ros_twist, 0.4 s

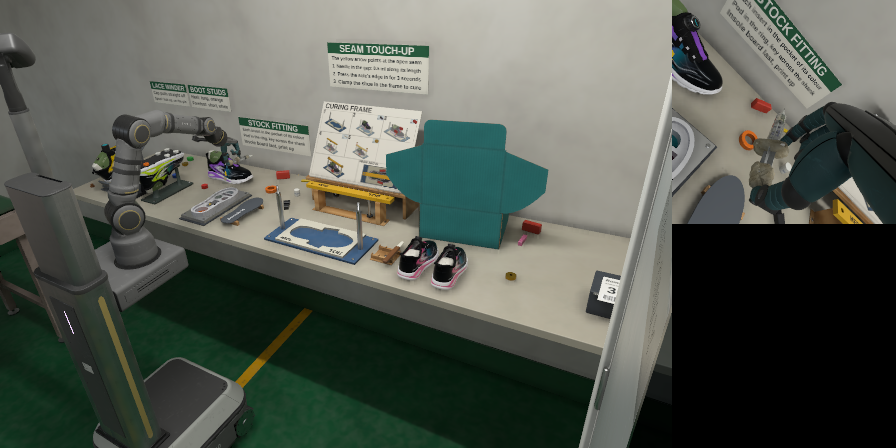R 577 8 213, 12 0 -99, 99 -2 12, 33, tips 13 7 104, 13 68 105, 6 36 60. Base. Camera -767 -1344 922, 73 49 -48, 52 -85 -7

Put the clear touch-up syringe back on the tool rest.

twist: {linear: {x: -0.020, y: -0.214, z: 0.077}, angular: {x: 0.00, y: -0.19, z: -0.02}}
gripper: {position: 0.030}
thumb: {thumb_x: 0.000, thumb_y: 0.000, thumb_z: 0.000}
index: {index_x: 0.000, index_y: 0.000, index_z: 0.000}
middle: {middle_x: 0.000, middle_y: 0.000, middle_z: 0.000}
cmd_vel: {linear: {x: 0.000, y: 0.000}, angular: {z: 0.000}}
